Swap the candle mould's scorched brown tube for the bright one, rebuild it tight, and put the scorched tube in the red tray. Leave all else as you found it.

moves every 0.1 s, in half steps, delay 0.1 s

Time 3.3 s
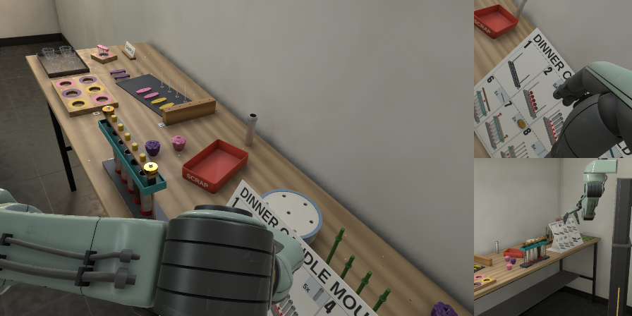C538 R511605309500600500552500585115t519487648i527625649m505626650r484626645e423572309

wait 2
Ri501500500m501500500r500488501
Ri502500500m502500500r500451492
Ri503500500m502500500r502431465
Rm502500500r503443438
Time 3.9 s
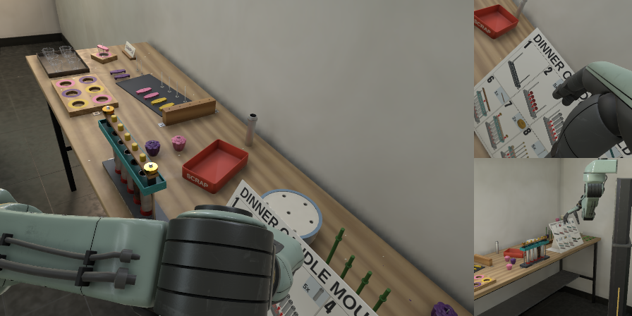C538 R511605309500600500552500585115t519487648i529625649m507626650r483589642e423572309

Rr504475447
hold
Rr500500492
hold
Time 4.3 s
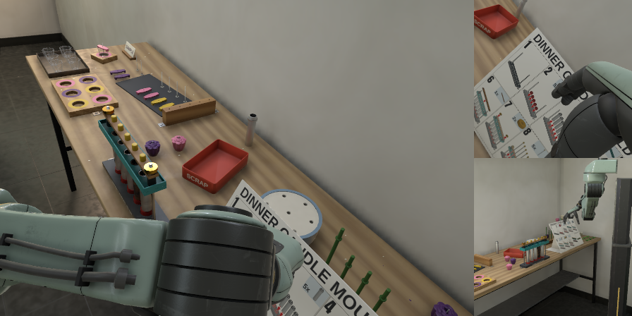C538 R511605309500600500552500585115t519487647i530625649m508626650r487548581e423572309

R500494500
R500480500e500482500
R500464500e500464500
R498452501e500456500
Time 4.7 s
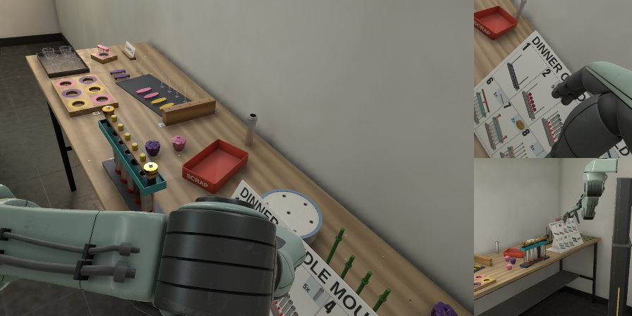C538 R511602309500600500552500585115t519487647i530625649m508626650r487548580e423570309

R498452501e500456500
R500452500e502456499
R500458500e500460500
R500466500e498462501
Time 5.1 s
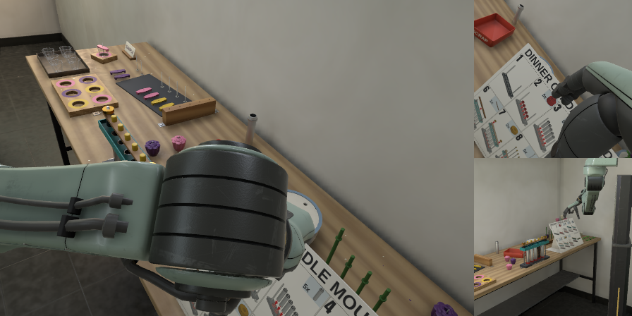C538 R511591309500600500552500585115t519487647i530625649m508626650r487548580e423560309

R500478500e498468501
hold
hold
hold
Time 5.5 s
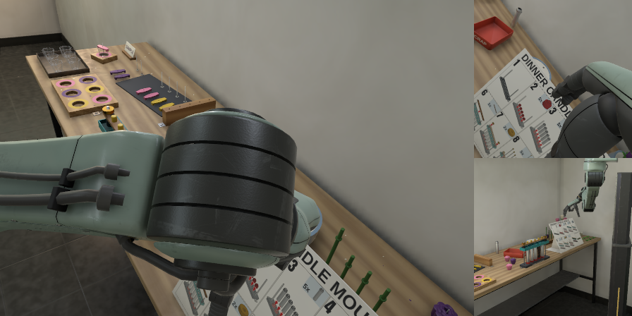C538 R511587309500600500552500585115t519487647i530625649m508626650r487548580e423554309

hold
hold
R482500516t500503501i500495501m500497500
R463504533500502500500t500506501i500491501m500494500
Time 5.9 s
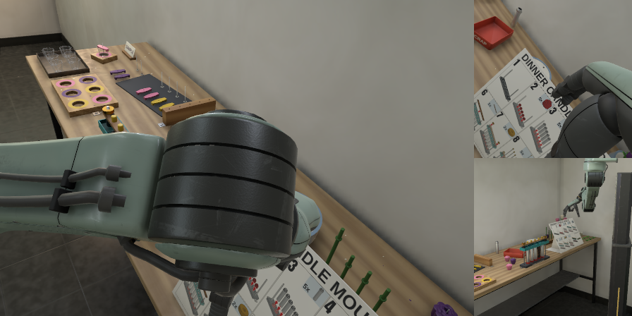C538 R511587309500600500552500585115t519487647i530625649m508626650r487548580e423554309

R446508547t500509501i500490500m500491500
R437508557500504500500t500510500i500490500m500490500
R430510561t500510500i500490500m500490500
R428512564503502501500t500510500i500490500m500490500
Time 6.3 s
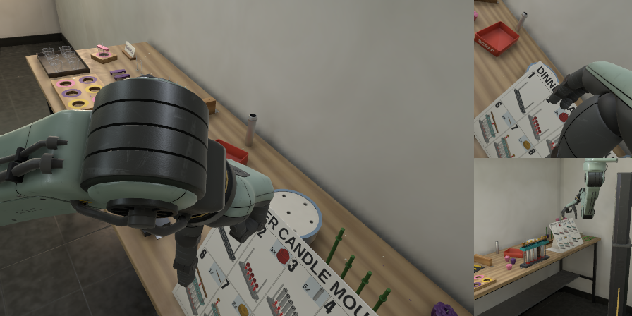C538 R498589320501600500555500584095t520499649i530611650m508614650r487548580e414567315

R428512564503504501500t500510500i500490500m500489500
R430512563t500511500i500490500m500489500
R428512564503504501500t500511500i500490500m500489500
R430512563503504501500t500510500i500489500m500489500
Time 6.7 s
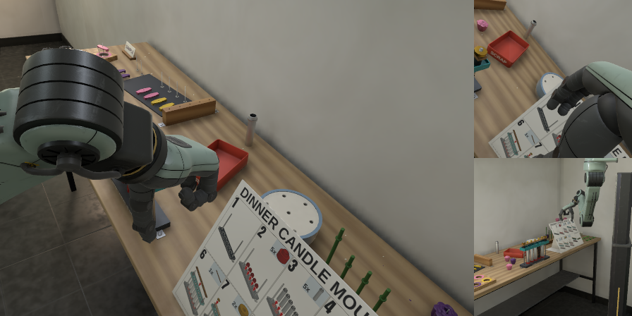C538 R483592334501600500557499582068t520512649i530597650m508600650r487548580e401580323

R442510553t500510500i500495500m500490500
R456508540501502502500t500507500i500496500m500495500
R477506520t500502500m500497500
R496502506
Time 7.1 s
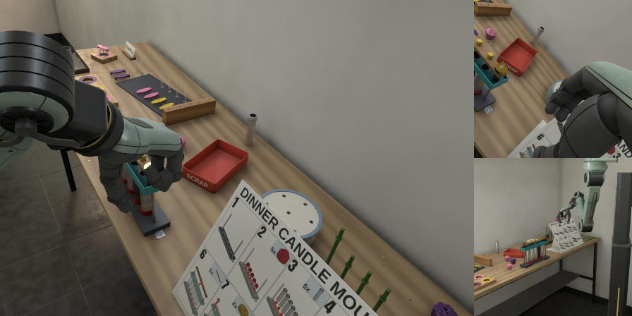C538 R471594344501600501559499581048t520523649i530589650m508590650r487548580e389588330

Rt500509499i500494499m500494499r500500498
Rt500502500i501500500m500499500r499500500
Rm500501500r500500501
Ri500503500r500500501 B508500500
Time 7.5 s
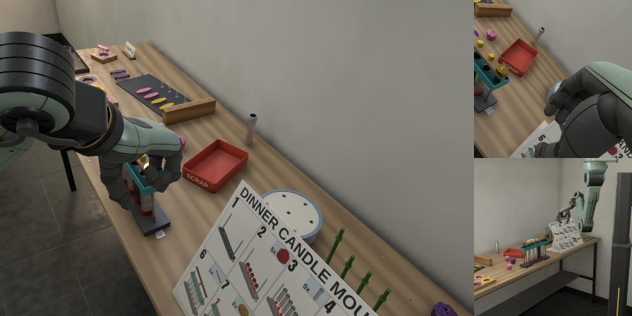C538 R471594344501600501559499581041t520526649i531586650m508586650r486548579e389588330

R498500501 B520500500
B529500500
B529500500
R504502507 B520500500
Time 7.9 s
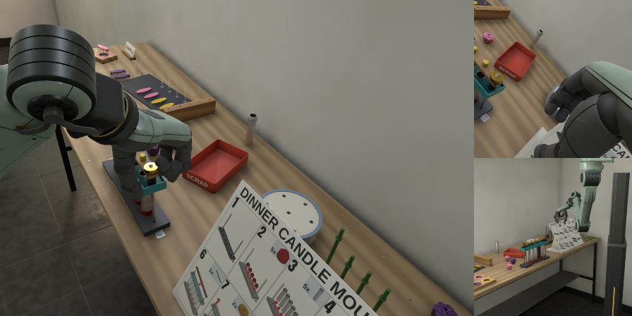C538 R475594352501600501559499581045t520524649i531588650m508588650r487548580e393588336

hold
hold
hold
hold
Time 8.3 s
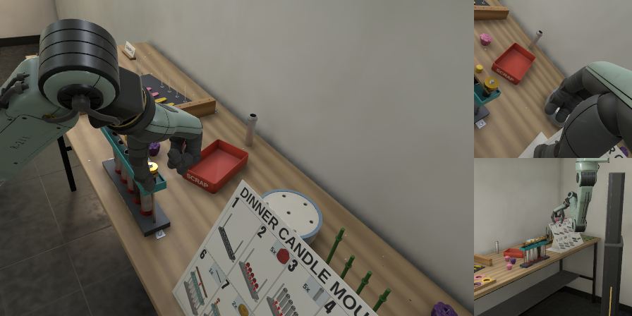C538 R477593355501600501559499581045t520524649i531588650m508588650r487548580e396588341

hold
hold
hold
hold
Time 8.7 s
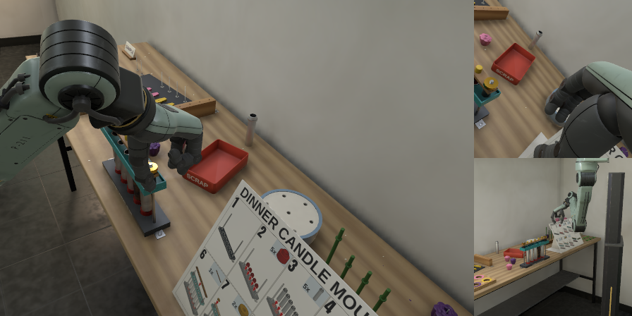C538 R478594356501600501559499581045t520524649i531588650m508588650r487548580e395588341

R480500509
R464504531500502500500
R449508549498504501500
R435510557
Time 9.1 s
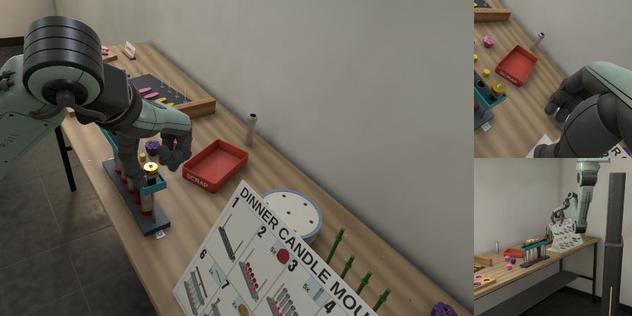C538 R472594359501600501560499580045t520524649i531588650m508588650r487548580e392590342

R427510560500504500500
R427508558
R427508558501504502500
R430510561501504502500
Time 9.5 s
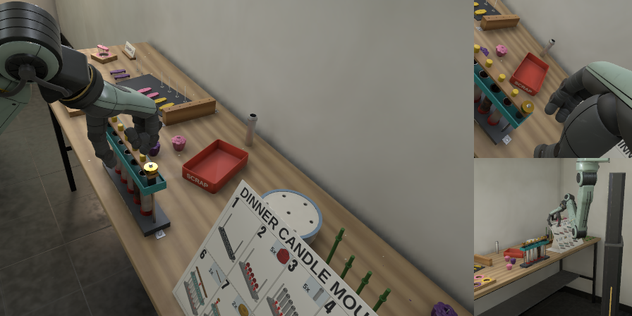C538 R456596372501600500562499579045t520524649i531588650m508588650r487548580e378595348

R432512562501504502500
R433510560
R442506549501502502500
R459504535
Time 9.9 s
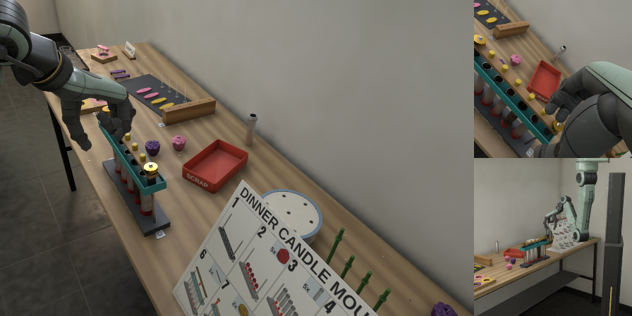C538 R441599386500600500564500577045t520524649i531588650m508588650r487548580e363598351

R480504517
R495502504500500500500
hold
hold
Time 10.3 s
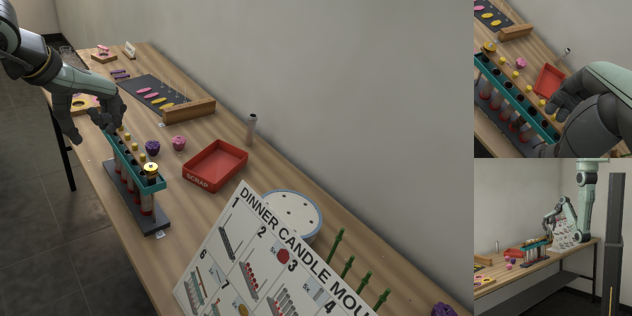C538 R436599389500600499565500576045t520524649i531588650m508588650r487548580e357599351

R515506501500504500500
R534514501500510500500
R557524500500516500500
R573532499500522500500
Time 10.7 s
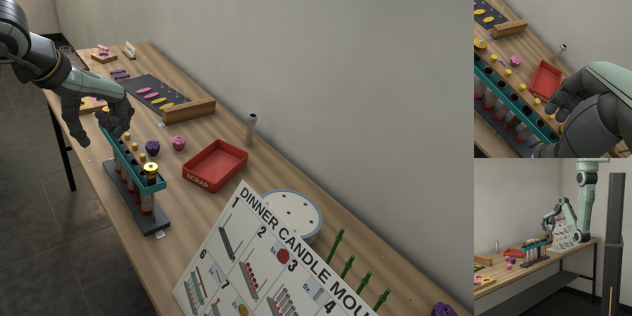C538 R442601389500600499569500573045t520524649i531588650m508588650r487548580e359599352

R580536499500524500500
R578534500502524499500
R561526501501520497500
R540518499499512498500
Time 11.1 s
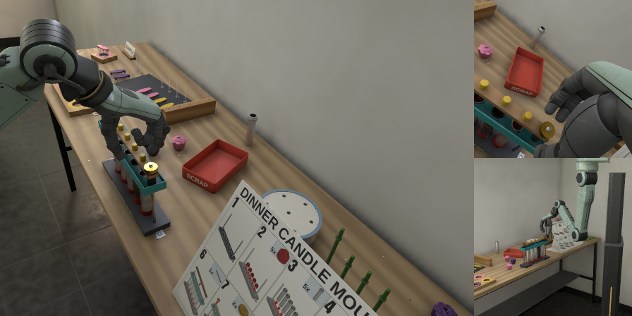C538 R459609389499600500580501560045t520524649i531588650m508588650r487548580e366598353

R519508500499506498500
hold
hold
hold
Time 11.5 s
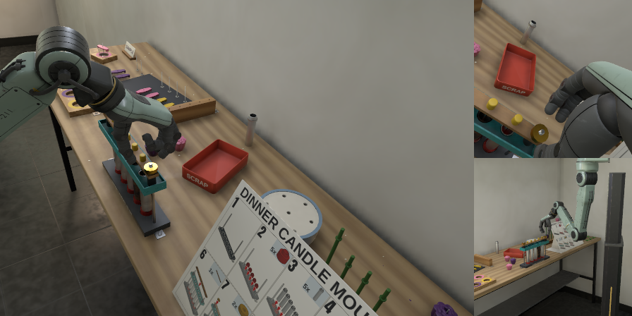C538 R462610389499600500583501556045t520524649i531588650m508588650r487548580e368597354

R500504500499512498500t500504500i500497500m500497500
R503508501499524498500i500496500m500496500
R501510502500530500500t500501500i500499500m500499500
R501510502500534500500t500508498i500497499m500497499r500500499
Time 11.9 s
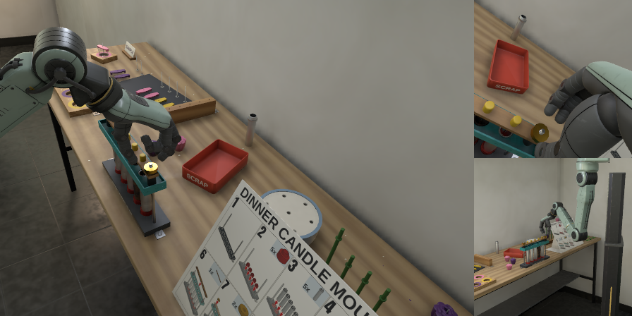C538 R463612389500600500589500546039t520528649i531585650m508585650r487548580e366598354

R503512503500536500500t500501500i500499500m500499500r500500499
R503512503499538498500t500504499i500499500m500498500
R503512501499538498500t501511498i499495500m500494499r500501497
R503512501499536498500t500498500i500500501m500500501r500500501
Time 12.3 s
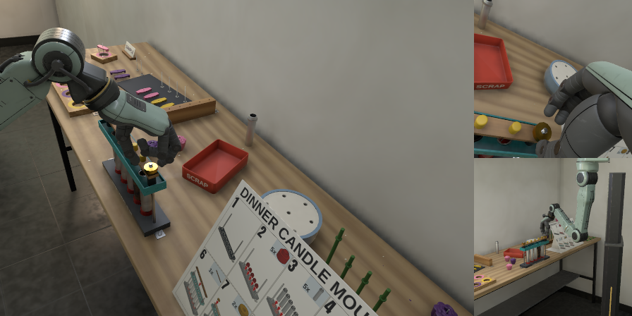C538 R463614390500600500598500519033t520532648i530584649m508583649r487548579e363598354

R503514503500536500500
R503516503500534500500i501502500
R503518501500524500500t500497501m500501500
R500518500500512500500
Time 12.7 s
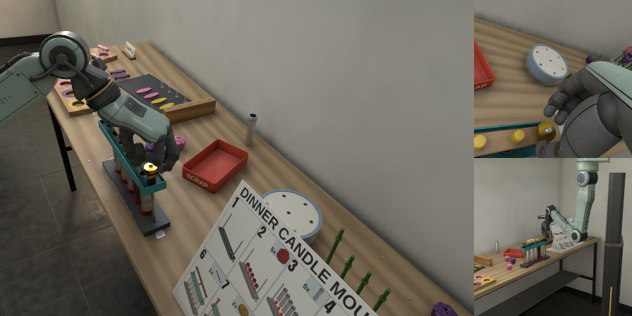C538 R464618390500600500600500492035t520529648i531584650m508584650r487548580e363598356

R500512500500506500500
hold
hold
Rt500502500i500499500m500498500
Rt500506500i500496500m500494500
